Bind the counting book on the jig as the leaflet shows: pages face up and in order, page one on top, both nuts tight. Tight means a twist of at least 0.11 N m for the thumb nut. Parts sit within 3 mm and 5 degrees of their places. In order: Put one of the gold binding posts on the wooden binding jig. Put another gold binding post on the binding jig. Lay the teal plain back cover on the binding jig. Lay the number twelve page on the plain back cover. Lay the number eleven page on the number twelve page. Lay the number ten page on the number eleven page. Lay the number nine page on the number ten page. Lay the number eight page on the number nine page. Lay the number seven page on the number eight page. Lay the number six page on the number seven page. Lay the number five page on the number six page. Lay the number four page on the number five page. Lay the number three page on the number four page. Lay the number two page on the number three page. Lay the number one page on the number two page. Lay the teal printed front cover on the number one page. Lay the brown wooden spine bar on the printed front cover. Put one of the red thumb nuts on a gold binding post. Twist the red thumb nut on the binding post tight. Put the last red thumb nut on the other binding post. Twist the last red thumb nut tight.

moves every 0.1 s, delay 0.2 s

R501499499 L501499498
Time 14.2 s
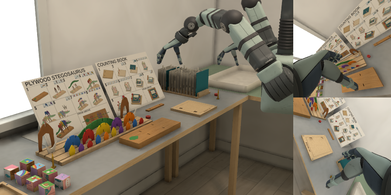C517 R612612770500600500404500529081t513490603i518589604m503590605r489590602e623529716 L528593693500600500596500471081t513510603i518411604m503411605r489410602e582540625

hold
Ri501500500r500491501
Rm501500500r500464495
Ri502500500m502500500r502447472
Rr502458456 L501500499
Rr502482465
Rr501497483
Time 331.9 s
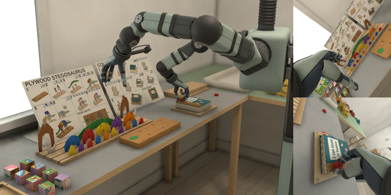C517 R547654751501600500600499504019t512521604i520552605m505552605r492535547e565576713 L471591598500600500567500426081t513510603i518411604m503411605r489410602e545538542

Rt501512497i499492498m500496499
R502500500500499500500t500505499i499496499m500498499r500501500
R502500500500498500500t500499500i499500500m499500500r501499500
R502499499500492501500i500501500
R502499499500484501500i500501500m500501500e500480503
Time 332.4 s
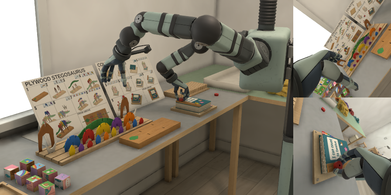C517 R547654751501600500600499503019t512521604i521553605m505552605r491536547e565576713 L471591598500600500567500426081t513510603i518411604m503411605r489410602e544538542

R502499501500470500500t500499500i500501500m500501500
R502498501499455500500t500498500i500501500m500503500
R501497500499447501500t500494500i499506500m500507500r500500501e506456505
R501498500500446502500t500495500i500507500m500507500r500499504
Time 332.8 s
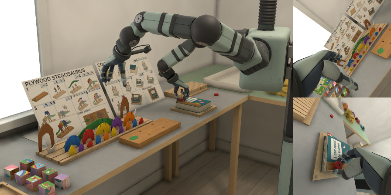C517 R547654751500600500598500521022t512519604i520555606m504553605r492535547e566568714 L471591598500600500567500426081t513510603i518411604m503411605r489410602e544538542

R502499500500445501500t500498500i500506499m501505500r500498505
R501500500499445500500t500501500i500502500m501503500r500499505
R501500501499446501500r499500504
R501499502499446501500r499501503
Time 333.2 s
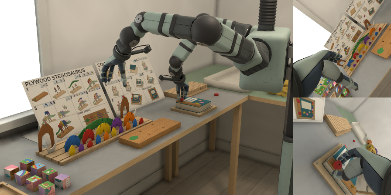C517 R547654751500600500544500590034t512515604i520562606m505561605r492534550e569550716 L472591598500600500567500426081t513510603i518411604m503411605r489410602e545538542

R502499502500448501500t500501500r500500502
R502499501500451502500
R501499500499453501500
R500499501499454501500
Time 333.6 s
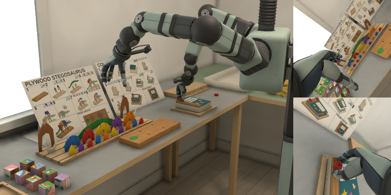C517 R546654751501600499473501596034t512516604i520562606m505562605r491534554e574541721 L471591598500600500567500426081t513510603i518411604m503411605r489410602e544538542

R500499502499454501500
R500499502500451501500
R500499501500448501500
R500499501499446501500e512520522
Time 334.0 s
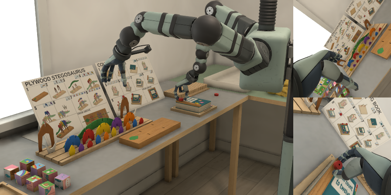C517 R547654752501600499412501548033t513516604i520562606m505562605r492534555e584538733 L472591598500600500567500426081t513510603i518411604m503411605r489410602e544538542

R500499500499445501500
R501500500499445501500
R501500499499444501500
R501500499499446501500
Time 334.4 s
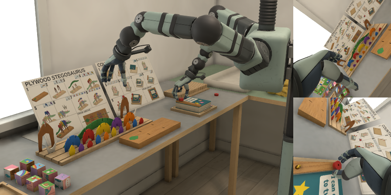C517 R547654752501600500404501472033t513516604i520562606m505562605r492534555e589545741 L472591598500600500567500426081t513510603i518411604m503411605r489410602e544538542

R501500498499445501500
R502500498499446501500
R502500499500448501500e504552504
R503500501501448501500
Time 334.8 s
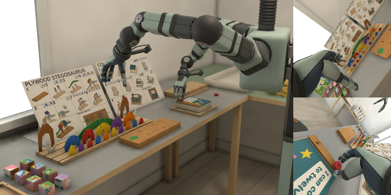C517 R546654751500600500458500409033t513516604i520562606m505562605r492534555e587561744 L472591598500600500567500426081t513510603i518411604m503411605r489410602e544538542

R503500501501446501500
R503500500500445500500
R501500498500448500500
R501499498500465500500e485505484
